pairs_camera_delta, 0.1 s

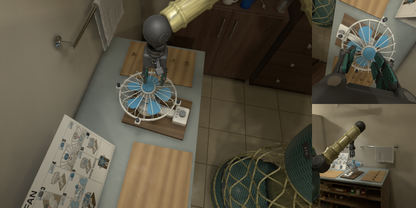R -7 -104 819, -4 50 86, -99 -13 2, 53. Base. Camera 939, 4 -50 -86

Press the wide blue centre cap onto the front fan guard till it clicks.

position x=+38 y=+5 z=-23 rotation rx=+0.0 ry=+0.0 rz=+0.0 grip=+40 | base forward=+0 left=+0 turn_left=+0.0
